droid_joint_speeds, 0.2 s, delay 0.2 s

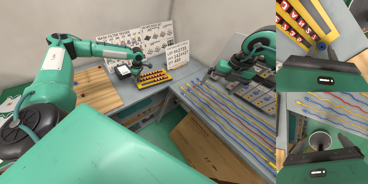R joints 98 37 -84 104 -82 99 -112, 560 -142 232, 0 0 -100, 0 -100 0, 110. L joints 96 53 -108 101 91 -76 -40, 584 306 55, -1 0 -100, -100 -4 1, 41. Torso joints 625. Base. Head 29 51. Camera 122 38 560, 55 31 -78, 49 -87 0

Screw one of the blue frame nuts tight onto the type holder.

[0.00, 0.00, 0.00, 0.00, 0.00, 0.00, 0.00, 0.00, 0.07, 0.00, -0.09, 0.03, -0.01, 0.07, 2.25, 0.63, 0.000, 0.000, 0.000, 0.00, 0.00, 0.00]
